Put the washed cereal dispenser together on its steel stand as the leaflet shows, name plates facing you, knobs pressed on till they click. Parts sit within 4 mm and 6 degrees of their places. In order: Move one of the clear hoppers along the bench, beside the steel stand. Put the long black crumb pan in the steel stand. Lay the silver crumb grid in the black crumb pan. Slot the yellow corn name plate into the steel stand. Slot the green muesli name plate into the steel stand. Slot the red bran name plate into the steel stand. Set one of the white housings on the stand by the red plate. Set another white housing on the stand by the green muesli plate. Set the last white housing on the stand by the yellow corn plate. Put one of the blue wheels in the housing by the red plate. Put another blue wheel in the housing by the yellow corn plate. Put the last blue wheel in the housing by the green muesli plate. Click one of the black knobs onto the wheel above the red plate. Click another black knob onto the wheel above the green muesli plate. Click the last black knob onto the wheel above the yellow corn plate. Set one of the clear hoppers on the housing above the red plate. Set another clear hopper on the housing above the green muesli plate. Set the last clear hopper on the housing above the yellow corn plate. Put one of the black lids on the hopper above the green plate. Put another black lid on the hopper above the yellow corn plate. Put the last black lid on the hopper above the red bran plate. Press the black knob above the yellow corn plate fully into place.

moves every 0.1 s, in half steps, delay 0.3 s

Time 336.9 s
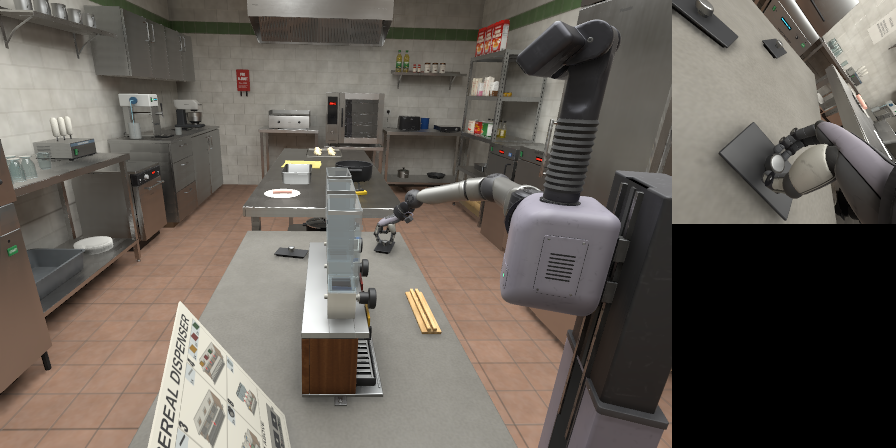C519 R546636585500600500406500533024t513520604i520557605m505556605r492534556e622569533

Rt500502500i500499500m500499499
Rt500508498i500498499m500497498r500500499
Rt501514497i499497498m500496498r500500497
Rt501514497i499495498m500495498
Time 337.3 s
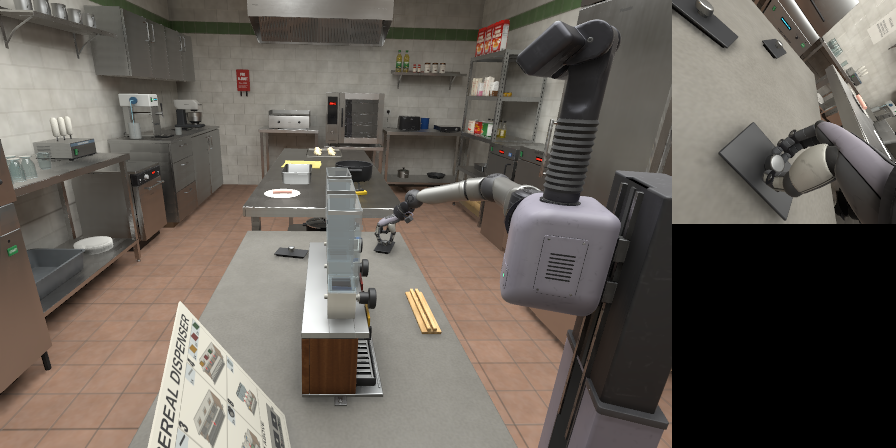C519 R546636585500600500406500533019t513520604i520552606m505552606r492534556e622569533

Rt501513497i499494498m500493498r500500497
Ri499493498
Rr500500498
Rm500493497r500500498
hold
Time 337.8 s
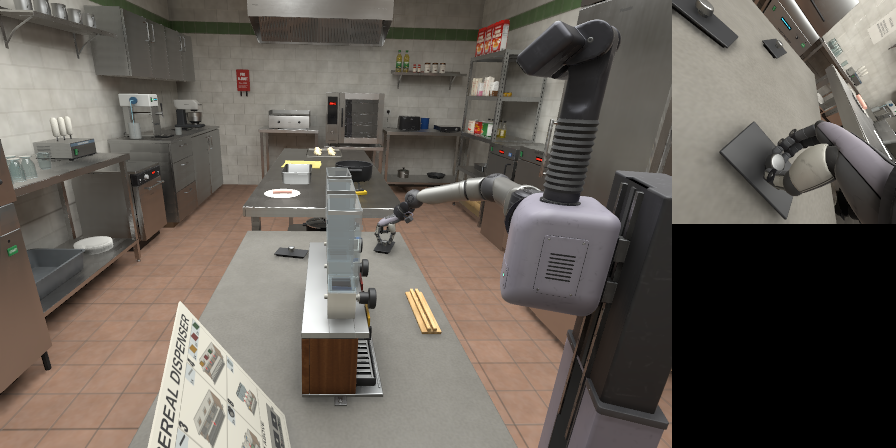C519 R546636585500600500406500533016t513523604i520552605m505551605r492534552e622569533

Rr500500498
R501494497
R500474496
R499448494r500501499
R493414483500498500500
R487388475500494500500
R484368465500492500500r500501499
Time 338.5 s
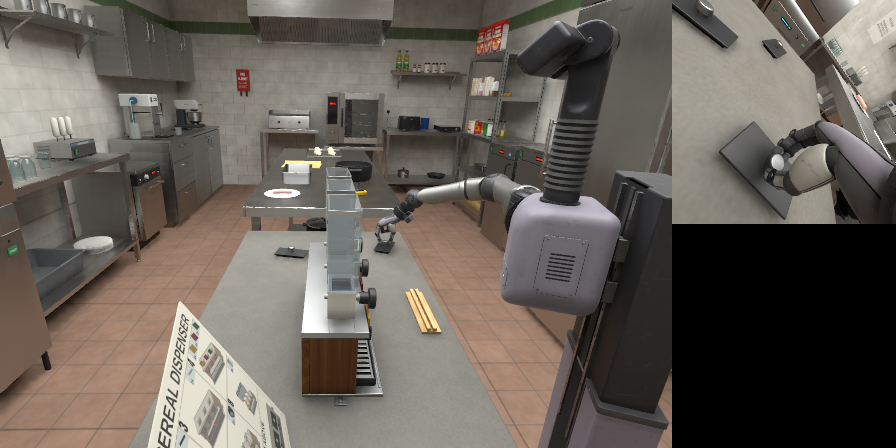C519 R546635585501600500406500533016t513523604i520552605m505551605r492534549e623569533

R483360459500492500500
R481356456500492500500
R480356454500490500500
R480356454500490500500
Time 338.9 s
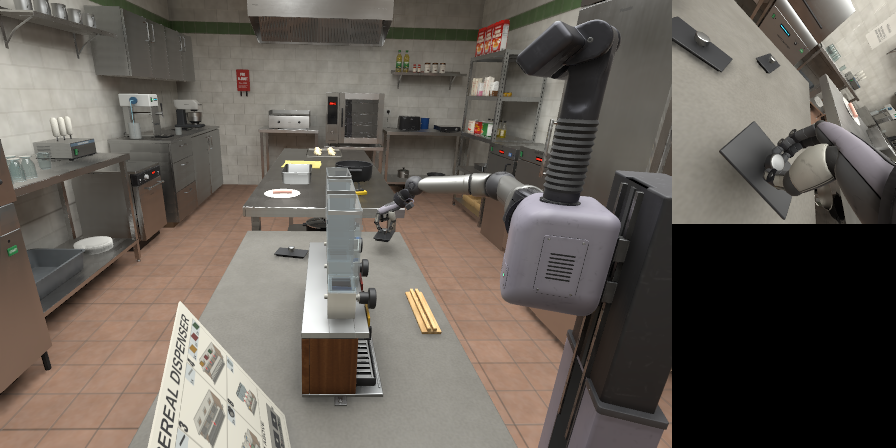C519 R545621582500600500405500531016t513523604i520552605m505551605r492535548e626567533

R480356454500490500500
R479356452500490500500
R479354452500490500500
R479356452500492500500
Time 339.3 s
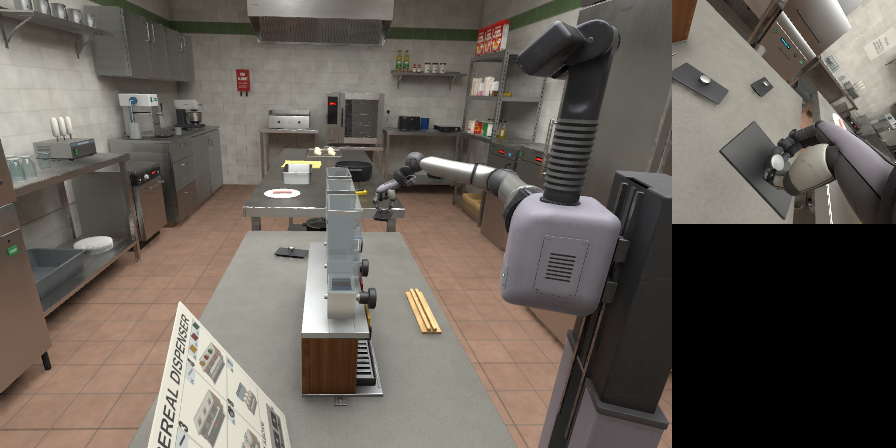C519 R542601576500600500404500527016t513523604i520552605m505551605r492536547e627565533

R479356452500492500500
R479356452500492500500e444446496
R478356450500490500500e441442491
R475360445499490498500e437436484
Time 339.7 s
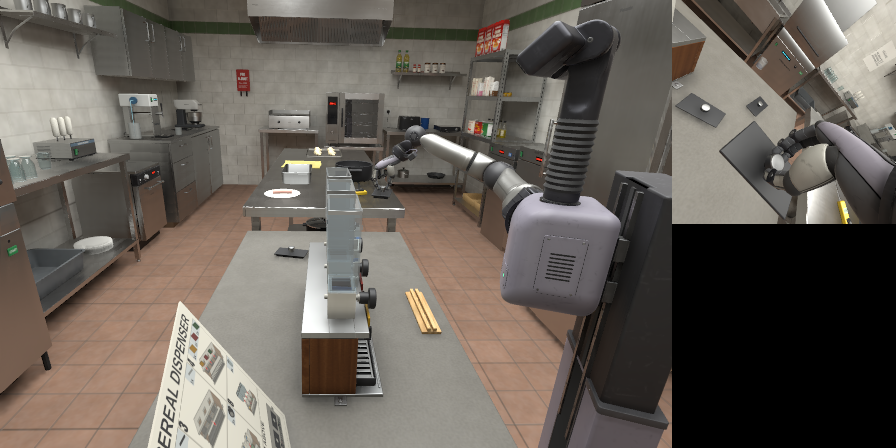C519 R538576569500600500402500521016t513523604i520552605m505551605r492536547e622559533

R470366437499490498500e436432478
R462380420502490499500e441434475
R456396403502490499500e444440472
R449420386502490499500
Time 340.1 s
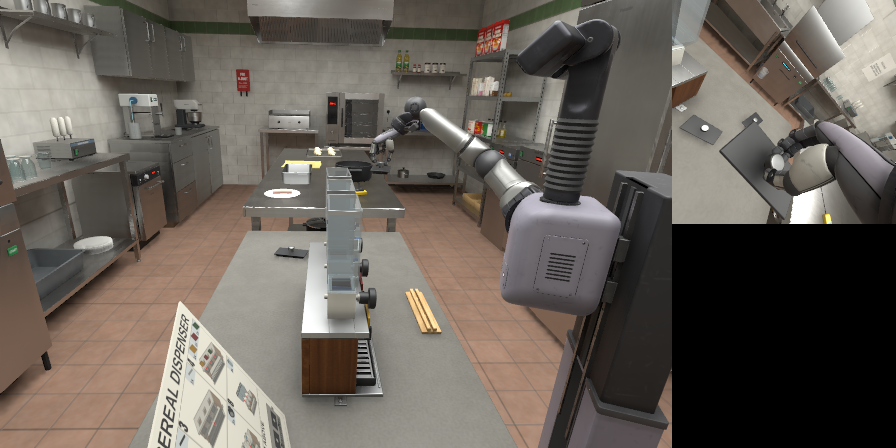C519 R535554561500600500401500516016t513523604i520552605m505551605r492536547e614550532

R443442376500492500500
R439466369500492500500
R436484364500492500500
R437494361500490500500e461482481
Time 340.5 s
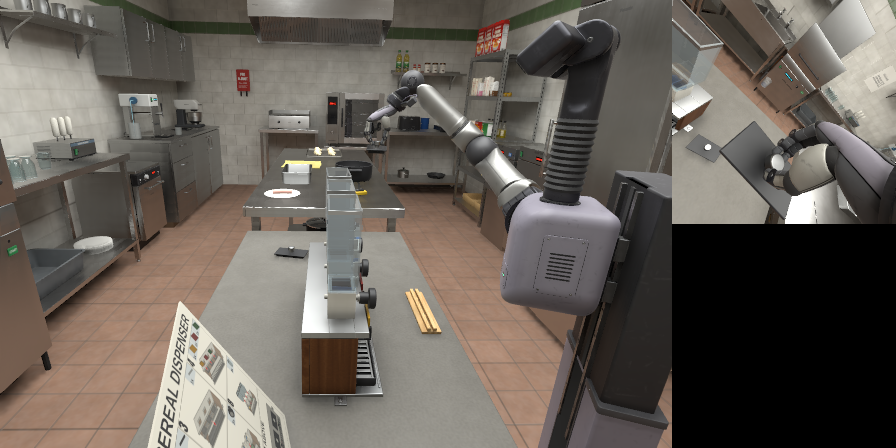C519 R529536548501600501401500511016t513523604i520552605m505551605r492536547e605540528

R437498361500490500500e455484478
R437500361498490501500e450482474
R437500361498490501500e446478467
R437500361498490501500e443476462
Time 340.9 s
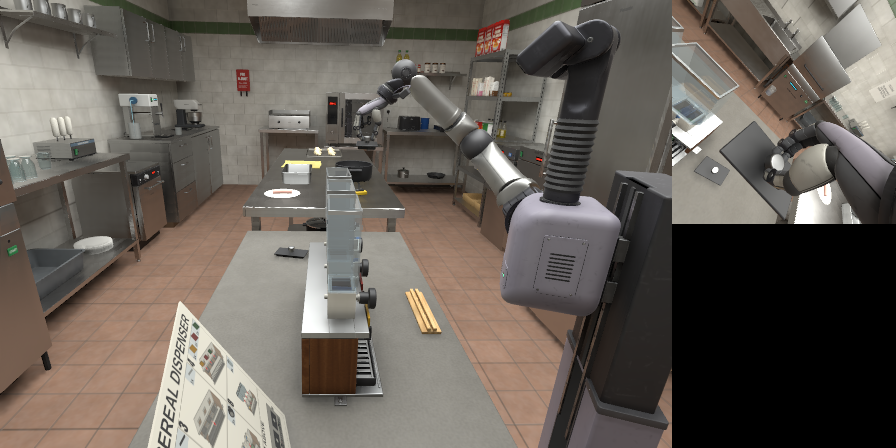C519 R519532528501600501400501507016t513523604i520552605m505551605r492536547e599535524

R438500363500490500500e439474455
R441500372500492500500e442476453
R448500384500492500500e448478454
R463504417e462488467
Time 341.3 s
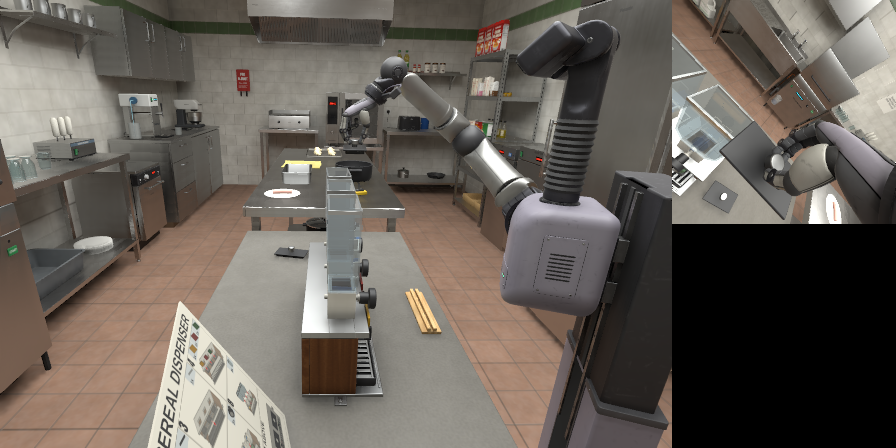C519 R510532509501600500400501502016t513523604i520552605m505551605r492536547e590532519

R479510449
R491526477
R497538490
R500538496
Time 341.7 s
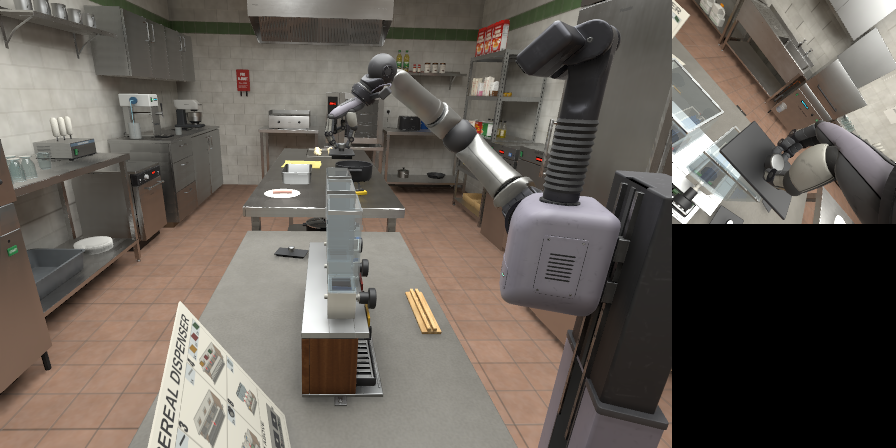C519 R500533488501600501400501497016t513523604i520552605m505551605r492536547e582528512

R501526497
hold
R501504497
hold
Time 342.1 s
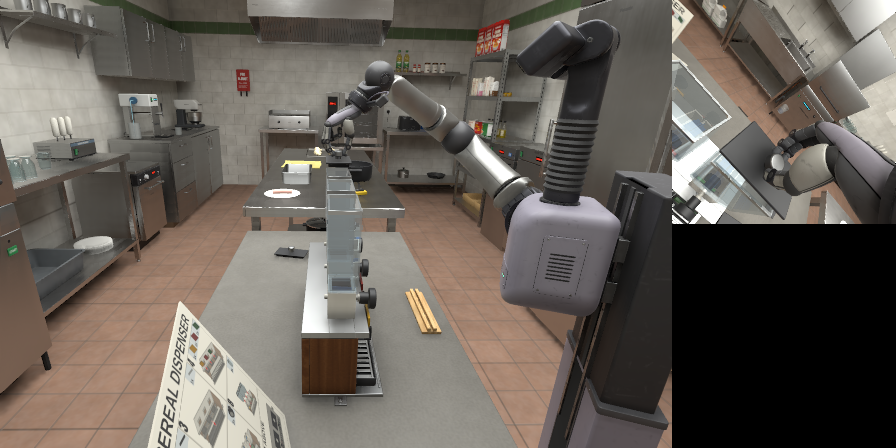C519 R499538485501600500400501496016t513523604i520552605m505551605r492536547e581530513

hold
hold
R503502501508496514500
R503506505514492524500
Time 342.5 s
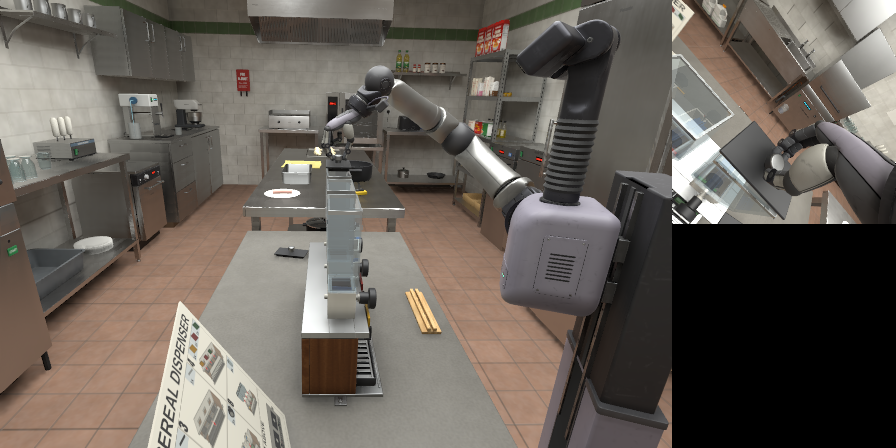C519 R499540485501600500400501497016t513523604i520552605m505551605r492536547e582531514

R504510507513492525500
R505512504508494518500
R505510497
R507508491
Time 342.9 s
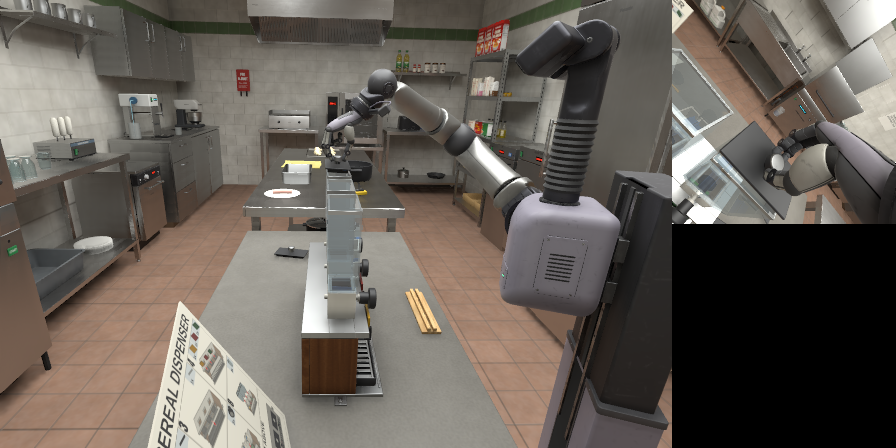C519 R498540486493600505400494494016t513523604i520552605m505551605r492536547e583531515

R509504488
R511502487
R508502490500500496500
R503504494498500492500t502513496i499495498r499501499
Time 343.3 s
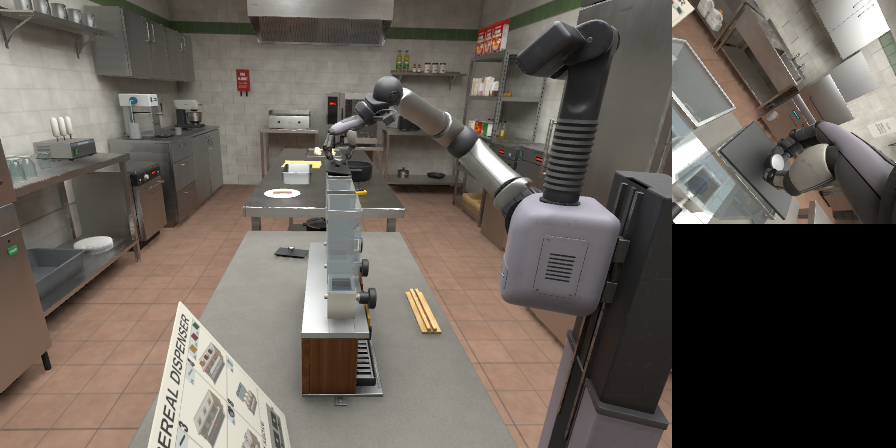C519 R499542486488599507401488492016t513523604i520552605m505551605r492536547e587533518

R496504498495502487500
R493506500493502483500
R492506502493500483500
R492504502495500487500e479504492
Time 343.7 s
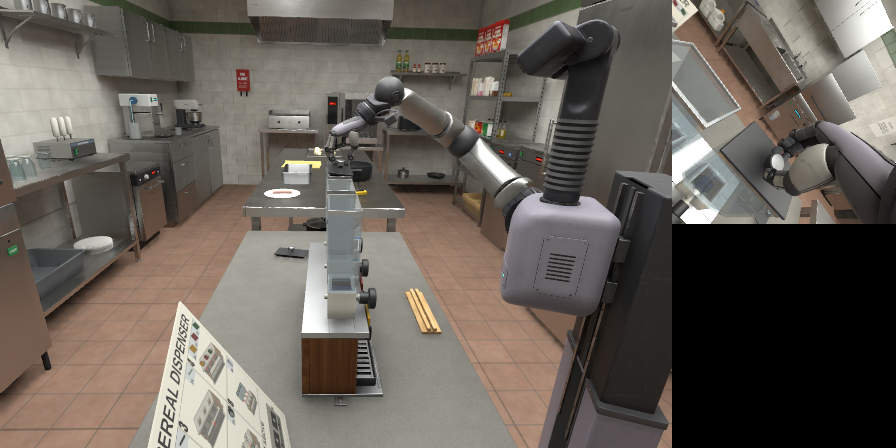C519 R500543485489599506401490492016t513523604i520552605m505551605r492536547e587533518

hold
R497500499
hold
hold
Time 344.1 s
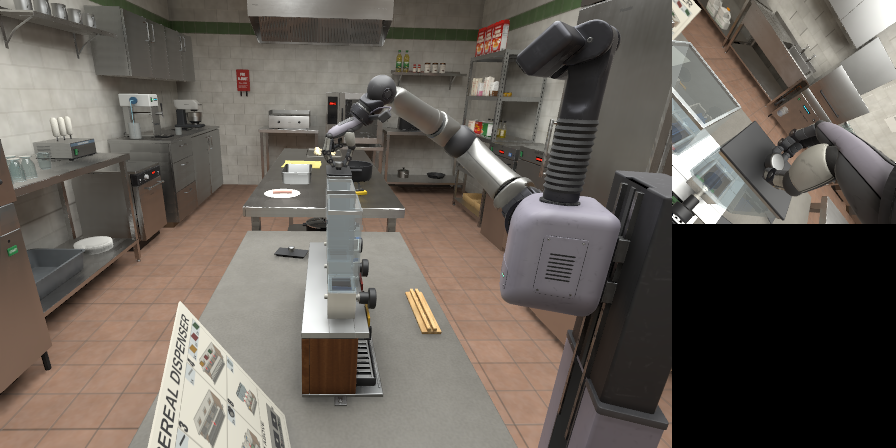C519 R499544486498600502400498493016t514523604i520552605m505551605r491536546e584533517

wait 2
Rt500506499i500497500m500497499
Rt499500500i500499500m500499500
Rt500499500i500501500m500501500
Rt500498500i500503500m500503500
Rt500497500i500504500m500504500
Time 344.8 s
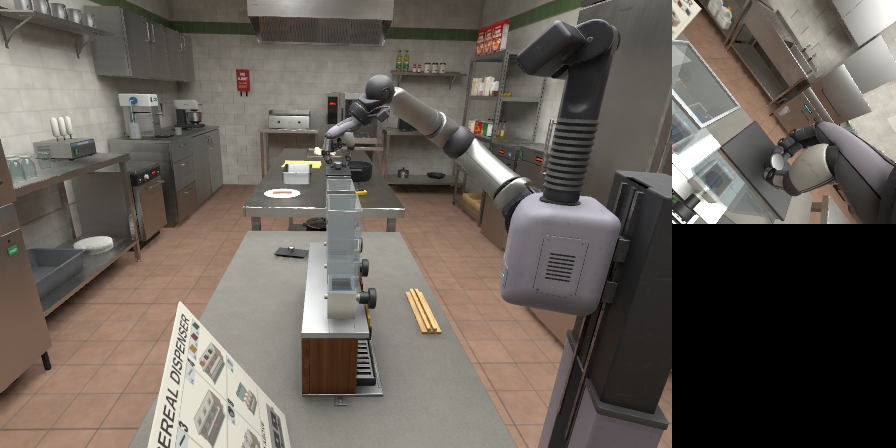C519 R499544486499600502400499493018t514522604i520553605m505552606r491536546e583533516

Rt500492500i500508500m500511500r500499502
Rt499494500i500507500r500499504
Rt499497500i500505500r500499504
Ri500503500r500499505
Rr501499504
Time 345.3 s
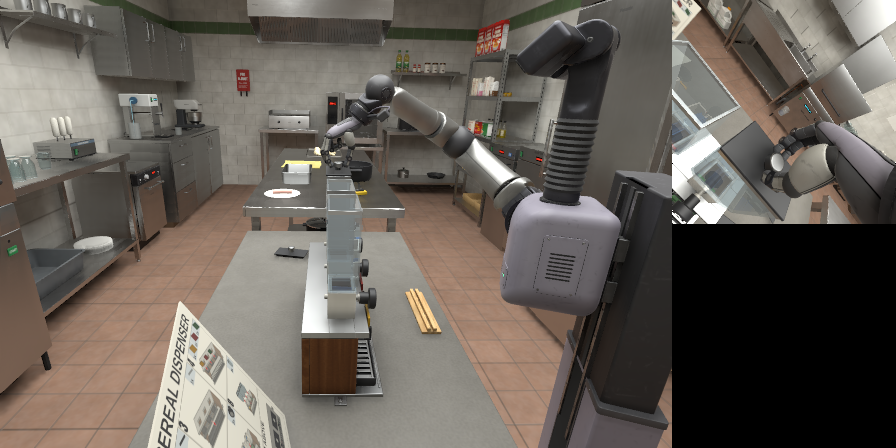C519 R499544486499600502400499493027t514518604i520558605m505557606r491536547e583533516

Rr501499504
hold
hold
R501478497t500498500i500502500m500502500
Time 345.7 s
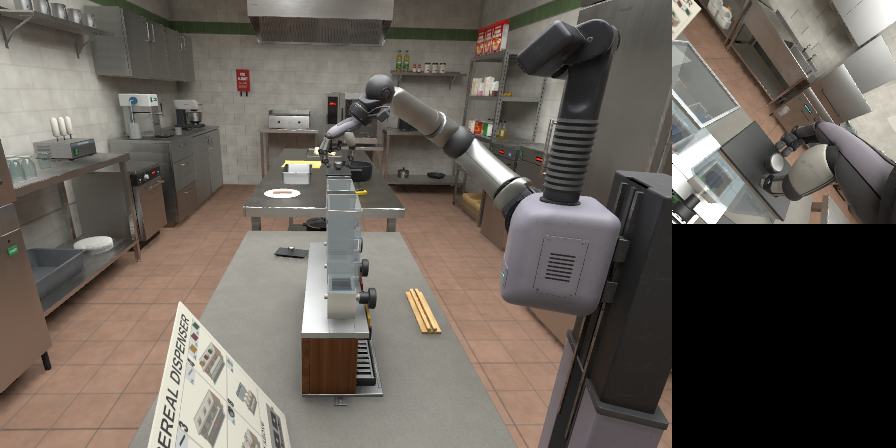C519 R499544486499600502400499493036t513515604i520563605m505564606r491534553e583533516

R502458503
R505446532
R507446568
R512462607500498500500e513506511
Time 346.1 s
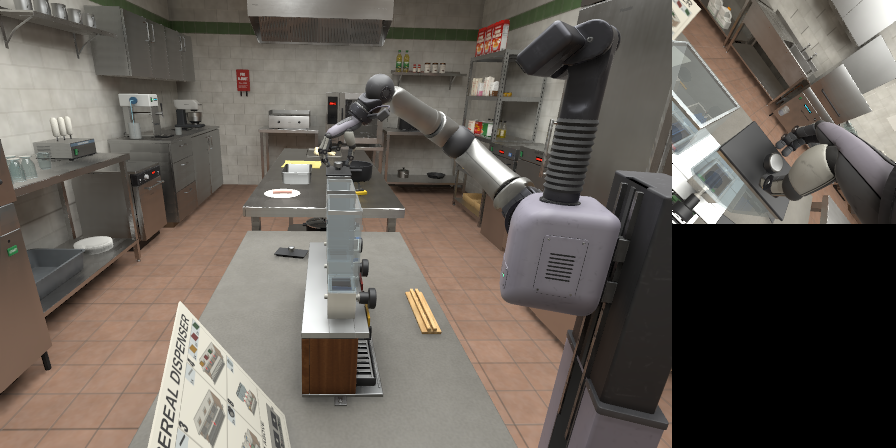C519 R499543486499600502400499493038t513514604i520565605m505565606r492534555e583533516

R514482631e517518520
R516516637e521530532
R514546631499498498500e527540538
R511582610e533552543
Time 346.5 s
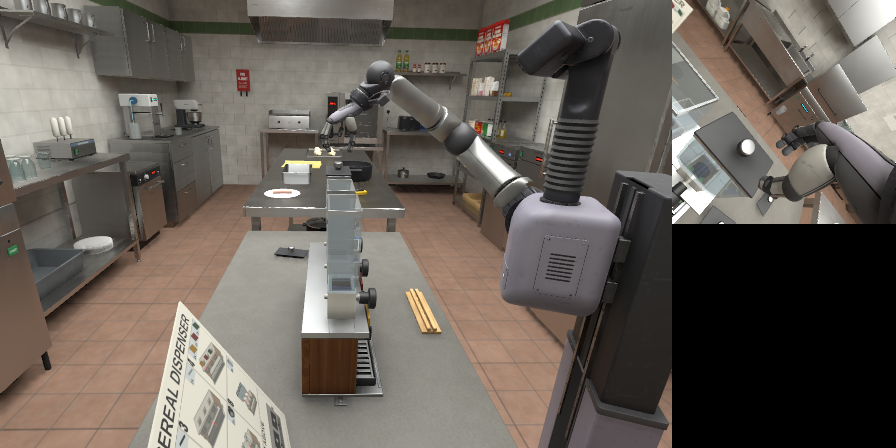C519 R499536494499600502400499493040t513513604i520565605m505566606r492534555e584531515

R510608587e539562547
R507630563500498500500e542568547
R506640545e542568543
R505646532500498500500e540566537
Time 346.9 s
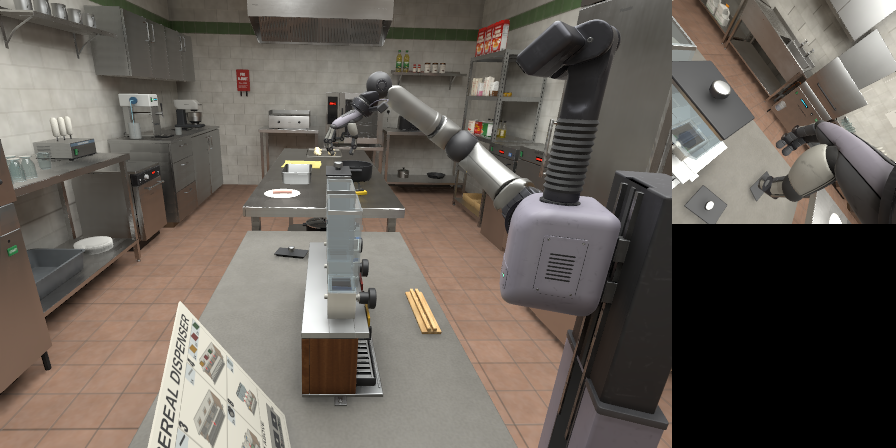C519 R502541515499600501400499491040t513513604i520566605m505566606r492534555e587537521

R505648525500498500500e536562530
R504650523e533560525
R504650523500498500500
R504650523500498500500
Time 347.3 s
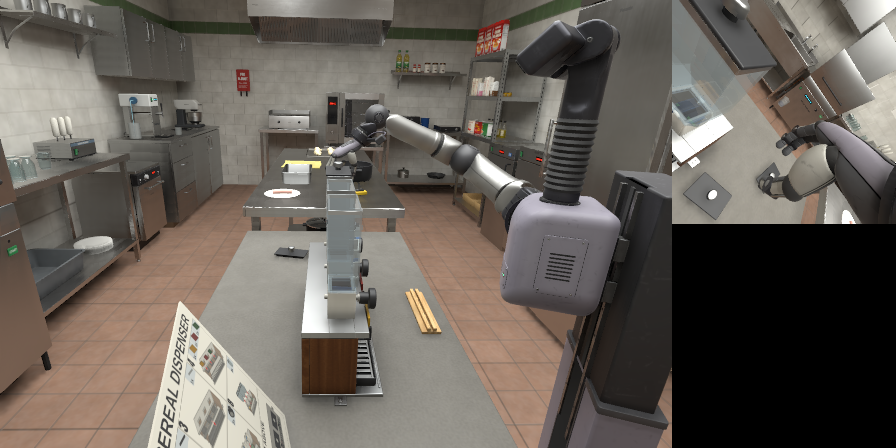C519 R502565525500600501400500490040t513513604i520566605m505566606r492534555e594547528

R504648523
R504648523500498500500
R504648523500498500500
R503648521e500550504
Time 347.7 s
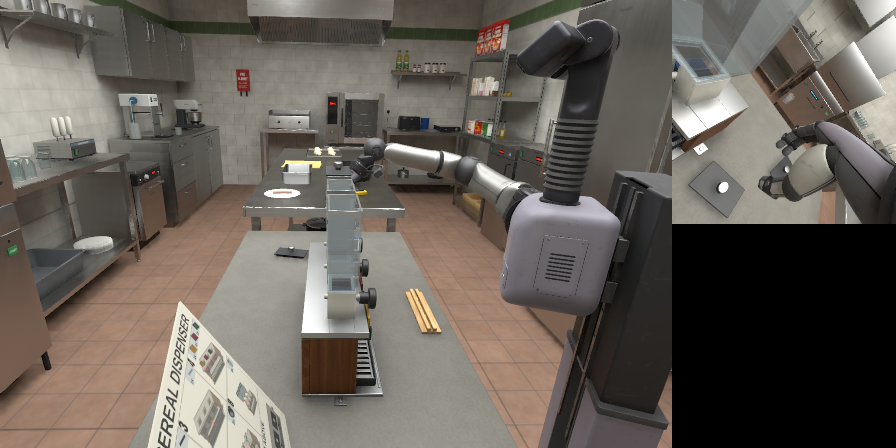C519 R503589529500600501401500489040t513513604i520566605m505566606r492534555e599556531

R502642520500498500500
R504620514
R501592506
R503560501
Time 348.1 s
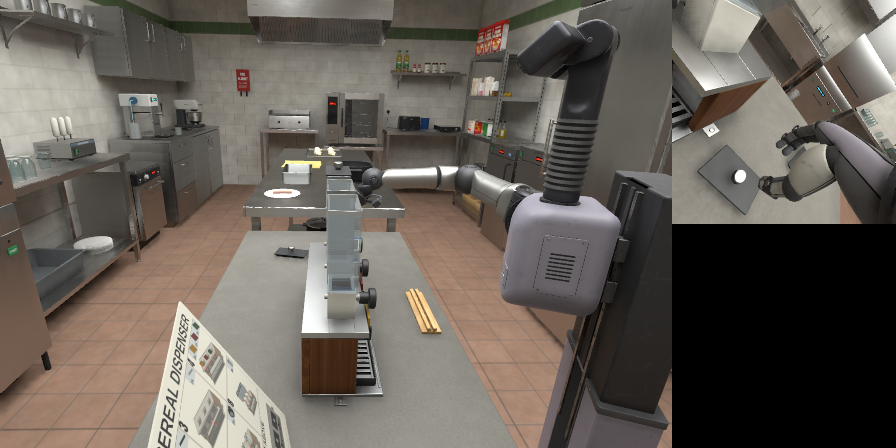C519 R503609533500600501401500488040t513513604i520566605m505566606r492534555e600563532

R502534499500500500500
hold
hold
hold
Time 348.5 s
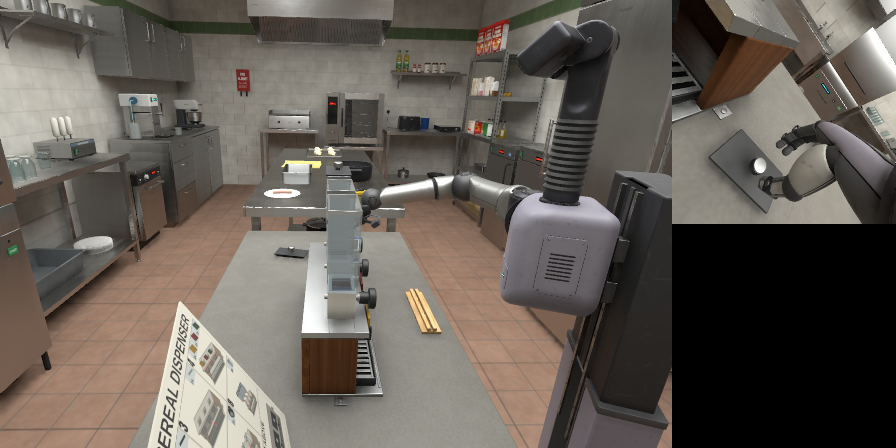C519 R504627535500600501401500488040t513513604i520566605m505566606r492534555e599568532

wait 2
R497512495500498500500
R496526493
R496538493
R497538495500498500500
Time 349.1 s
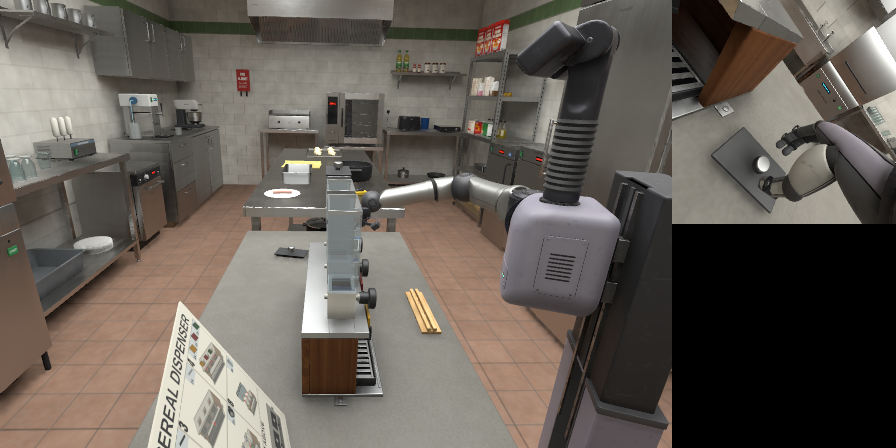C519 R504628535500600500401500488040t513513604i520566605m505566606r492534555e599569532

R498530497
R501522497
hold
hold
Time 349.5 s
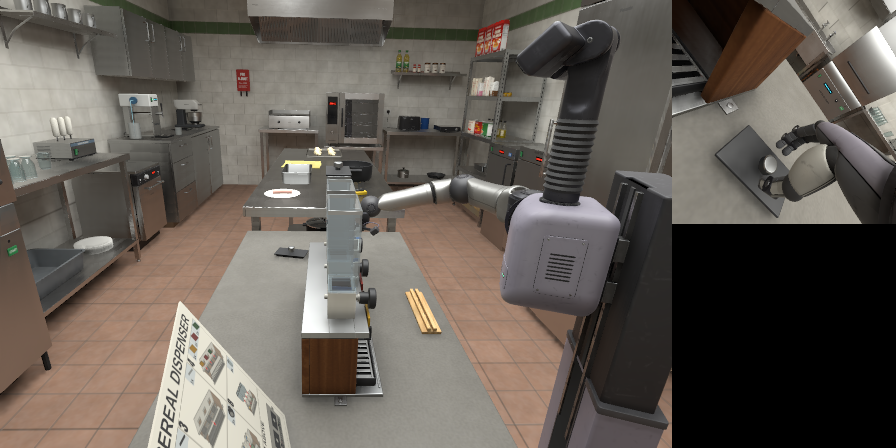C519 R503633534500600500401500487040t513513604i520566605m505566606r492534555e597570532

hold
hold
Rt500505500i500495500m500495500
Rm500494500
